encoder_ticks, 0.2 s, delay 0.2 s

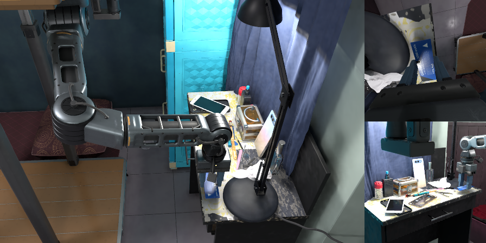R joints 85 81 -100 92 81 -80 -81, 740 -379 37, 0 0 -100, -100 0 0, 43. Torso joints 241. Camera 603 -993 864, 5 73 -68, 100 -7 1
3012,2970,910,3090,2964,1138,1122,43,241

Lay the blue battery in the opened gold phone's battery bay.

3011,2972,913,3115,2963,1133,1134,39,241
